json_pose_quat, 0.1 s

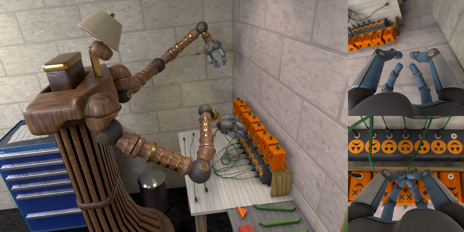R 792 78 183, 79 0 -62, 43 71 55, 7, tips 0 -14 179, 13 2 178, -1 13 178, -11 -1 177. L 772 535 498, 42 -11 -90, -45 84 -31, 34, tips 0 27 179, 27 0 178, 0 -27 179, -27 0 179. Base. Camera 364 -1204 986, 2 90 -44, 99 -7 -10
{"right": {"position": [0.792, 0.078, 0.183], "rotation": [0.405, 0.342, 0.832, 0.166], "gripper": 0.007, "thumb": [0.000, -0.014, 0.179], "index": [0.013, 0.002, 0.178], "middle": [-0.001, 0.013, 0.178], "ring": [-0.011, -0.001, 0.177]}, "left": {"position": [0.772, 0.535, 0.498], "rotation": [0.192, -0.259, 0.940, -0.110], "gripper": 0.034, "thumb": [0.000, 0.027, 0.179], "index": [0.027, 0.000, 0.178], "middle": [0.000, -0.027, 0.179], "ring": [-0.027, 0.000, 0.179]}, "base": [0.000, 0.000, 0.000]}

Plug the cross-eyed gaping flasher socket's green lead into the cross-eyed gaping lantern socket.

{"right": {"position": [0.798, 0.077, 0.185], "gripper": 0.000, "thumb": [0.000, -0.008, 0.176], "index": [0.006, 0.000, 0.174], "middle": [0.000, 0.007, 0.174], "ring": [-0.006, 0.000, 0.174]}, "left": {"thumb": [0.000, 0.026, 0.178], "index": [0.027, 0.000, 0.179]}}
